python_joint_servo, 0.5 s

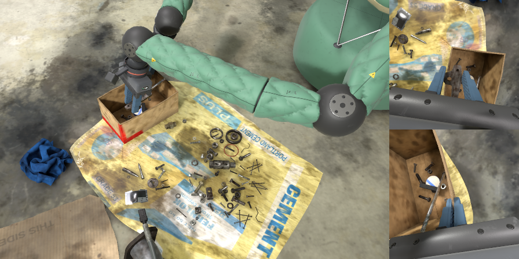R joints 58 26 -81 87 43 -60 43, 866 -1 92, 43 19 -88, 39 -92 -1, 3. L joints 56 27 -62 77 46 -86 63, 932 173 152, 22 9 -97, 36 -93 -1, 35. Torso joints 77. Camera 923 833 889, -17 -57 -80, -97 23 4
right.servo_j([1.009, 0.460, -1.411, 1.512, 0.744, -1.055, 0.754])
right.gripper.move(0.003)
left.servo_j([0.976, 0.480, -1.090, 1.348, 0.804, -1.501, 1.101])
left.gripper.move(0.035)
torso.move(0.077)

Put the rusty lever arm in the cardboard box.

right.servo_j([1.010, 0.459, -1.414, 1.512, 0.737, -1.060, 0.756])
right.gripper.move(0.000)
left.servo_j([1.011, 0.351, -1.095, 1.176, 0.760, -1.480, 1.161])
left.gripper.move(0.024)
